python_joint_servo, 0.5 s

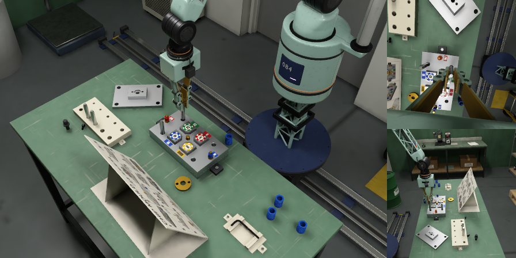R joints 7 37 115 -1 28 84, 707 -90 135, 0 -1 -100, -100 1 0, 15. Torso joints 167. Base. Camera 1390 741 1198, -44 -50 -75, -74 67 -1
arm.servo_j([0.129, 0.641, 2.016, -0.014, 0.486, 1.460])
arm.gripper.move(0.015)
torso.move(0.167)
base.move(0.000, 0.000, 0.000)

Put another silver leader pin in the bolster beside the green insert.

arm.servo_j([0.129, 0.657, 2.019, -0.003, 0.462, 1.449])
arm.gripper.move(0.000)
